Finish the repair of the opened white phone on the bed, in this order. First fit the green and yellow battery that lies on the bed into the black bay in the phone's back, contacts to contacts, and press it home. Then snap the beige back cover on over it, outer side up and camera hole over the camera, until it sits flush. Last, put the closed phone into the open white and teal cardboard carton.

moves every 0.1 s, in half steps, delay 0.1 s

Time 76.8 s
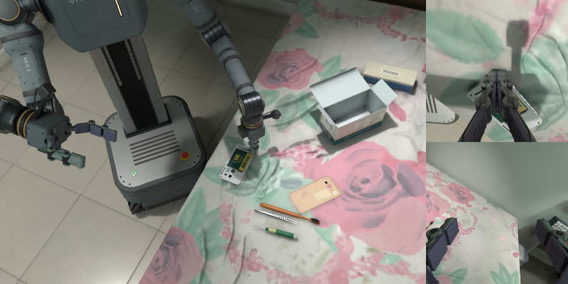C555 R427664362592513464474450417106e357718432 L503797447500600500554500416000e477733524

L500498502500334500500
L500498502500334500500
L500498500500334500500
L500498500500332500500
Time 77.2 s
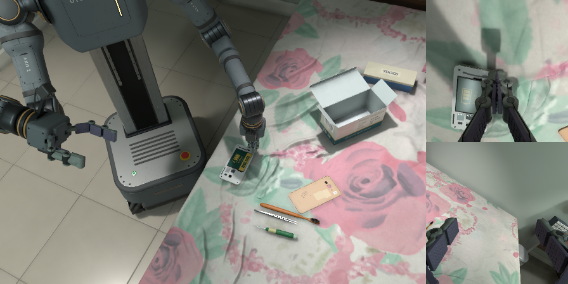C555 R427664362592513464474450417106e357718432 L503797447500600500599500490000e477733524

L498498500500332500500
L498498502500332500500
L498498502500332498500
L500498502500332498500
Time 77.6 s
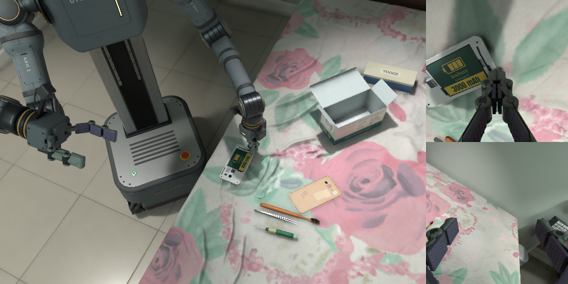C555 R427664362592513464474450417106e357718432 L503797447500600500570500572000e477733523

L500498502500332500500
L500498500500334500500
L500498502498334500500
L498498500500334498500
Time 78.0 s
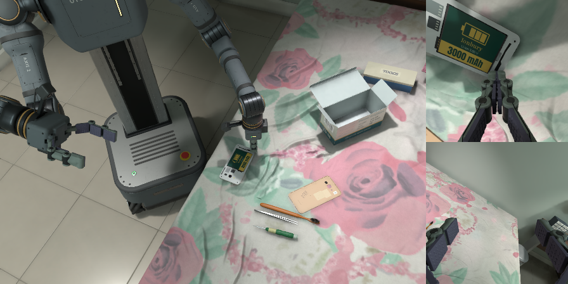C555 R427664362592513464474450417106e357718432 L503797447500600500488499599000e477733523

L498498502500332498500
L498498500500332500500
L500498502498332500500
L500498502498340500500
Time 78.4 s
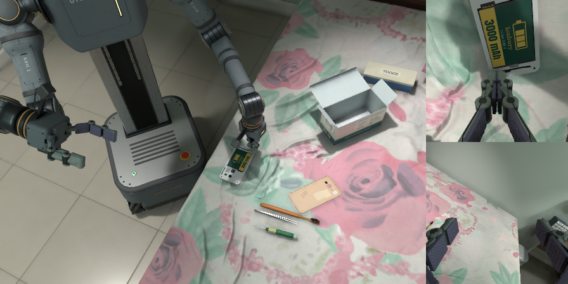C555 R427664362592513464474450417106e357718432 L503797447500600501415500552000e477733523

L500504502500382500500
L498508502500438500500
L498508500500520500500
L498504500500588500500
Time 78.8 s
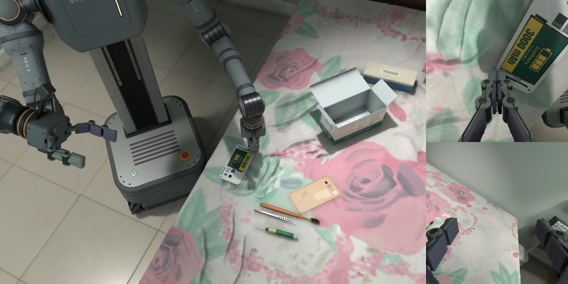C555 R427664362592513464474450417106e357718432 L503797447500600500400500497000e477733523

L500504500500636500500
L500504502500658500500
L500504502500666500500
L498504502500668500500
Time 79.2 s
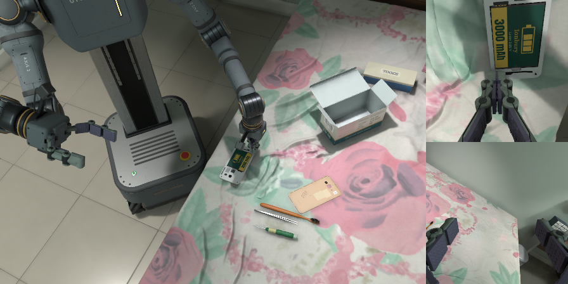C555 R427664362592513464474450417106e357718432 L503797447500600500419500558000e477733523

L497504504500670500500
L497504504502670500500
L497504504502670500500
L499504504502670500500
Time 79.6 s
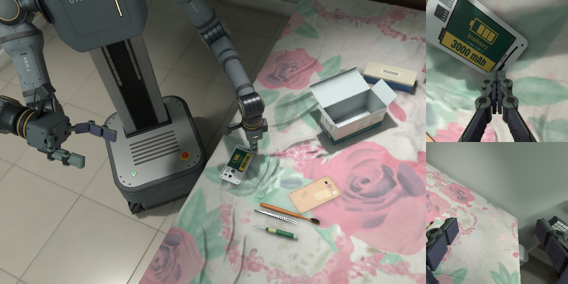C555 R427664362592513464474450417106e357718432 L503797446500600500495500600000e477733523

L499504504502670500500
L499504504502670500500
L499504504502670500500
L499504504502670500500
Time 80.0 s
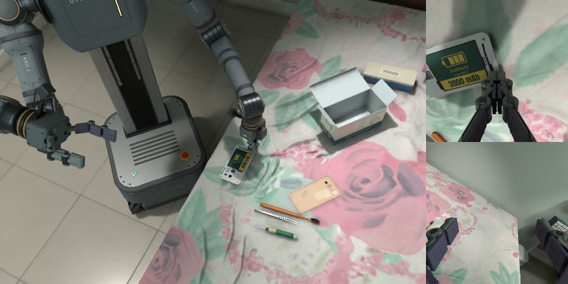C555 R427664362592513464474450417106e357718432 L503797446500600500575500566000e477733523

L499504504502670500500
L499504506502670500500
L499504506500670500500
L499504506500670500500
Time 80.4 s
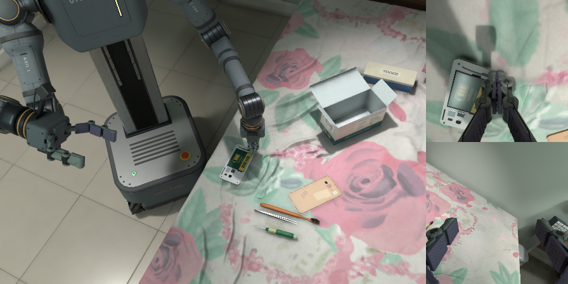C555 R427664362592513464474450417106e357718432 L503797446500600500600500494000e477733523

L499504504500668500500
L499504504502668500500
L499504504502670498500
L499504504502670500500
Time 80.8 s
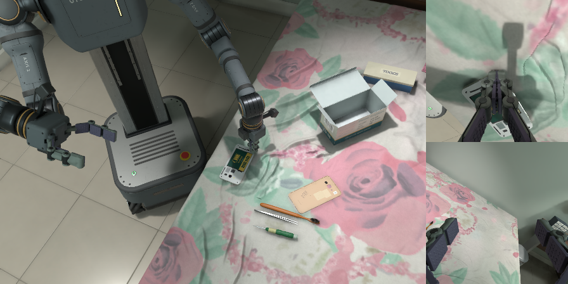C555 R427664362592513464474450417106e357718432 L503797446500600500549500413000e477733523

L501504504500670500500
L501504504500670500500
L501504504500670500500
L501504504500662500500
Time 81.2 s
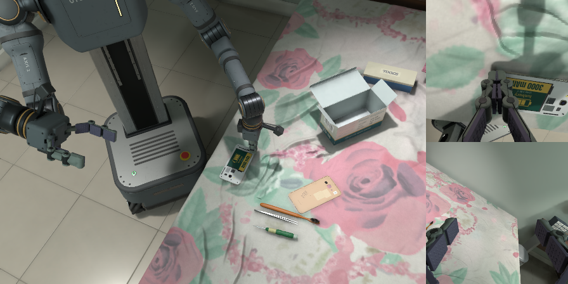C555 R427664362592513464474450417106e357718432 L503797446500600500462500408000e477733523

L501504504502620500500
L501504504500572500500
hold
hold
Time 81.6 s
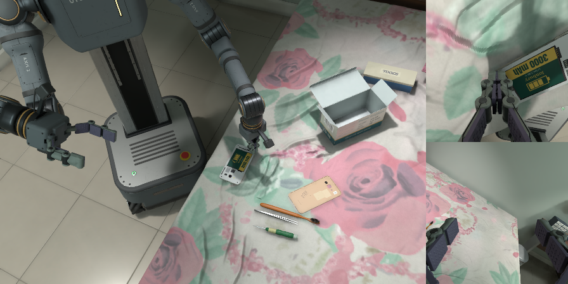C555 R427664362592513464474450417106e357718432 L503797446500600500416500446000e477733523

L499504504
hold
L499500504
L499488504
L499476504502494498500
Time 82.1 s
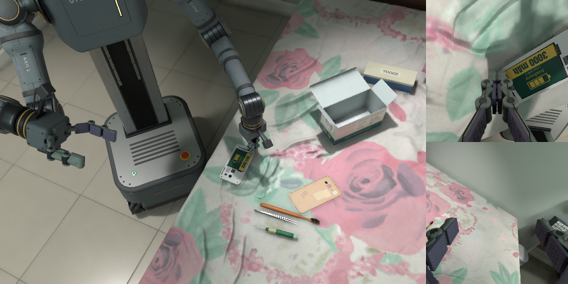C555 R427664362592513464474450417106e357718432 L503797446500600500414500449000e477733523

L500474502500456498500
L498482502500410500500
L493492505500374500500
L491496505500356500500
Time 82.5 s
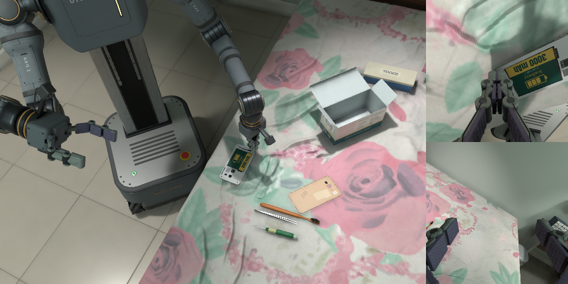C555 R427664362592513464474450417106e357718432 L503795447500600500425500434000e478733524

L489498506500350500500
L487498506500348500500
L485498508500346500500
L484500510500346500500
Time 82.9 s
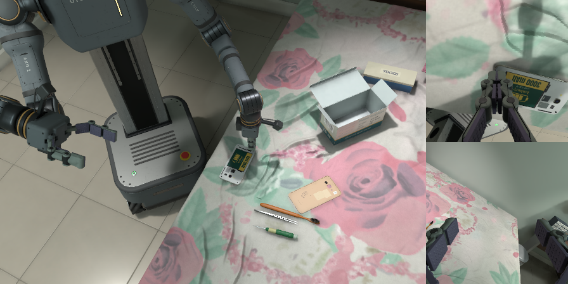C555 R427664362592513464474450417106e357718432 L502794448500600500493500400000e477733525

L482500509500346500500
L482500511500348500500
L480500511500348500500
L480498511500348500500
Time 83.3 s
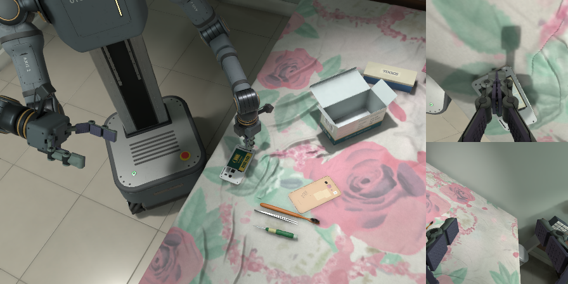C555 R427664362592513464474450417106e357718432 L499795449500600500568500427000e476733527

L478498511500348500500
L478500511500348500500
L478500511500346500500
L480500511500346500500
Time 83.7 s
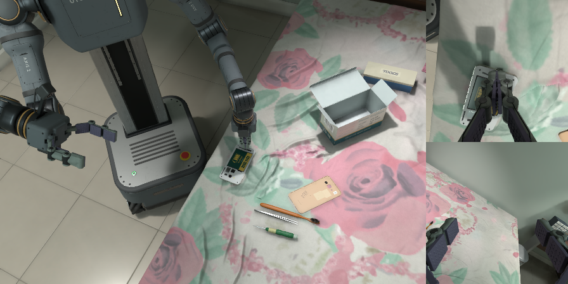C555 R427664362592513464474450417106e357718432 L496795450500600500600500500000e474734529

L480500511500346500500
L482500511500348500500
L482498509500348500500
L484498510500348500500
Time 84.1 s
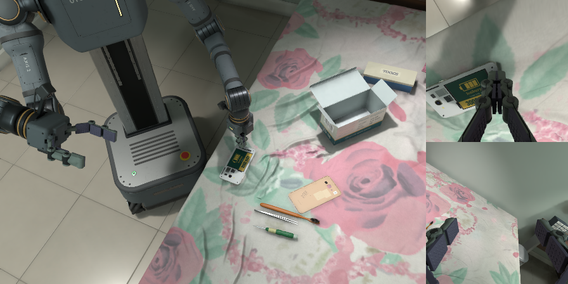C555 R427664362592513464474450417106e357718432 L493795452500600500568500573000e471734530

L487498508500346500500
L489500506500346500500
L491498505500346500500
L493498503500346500500
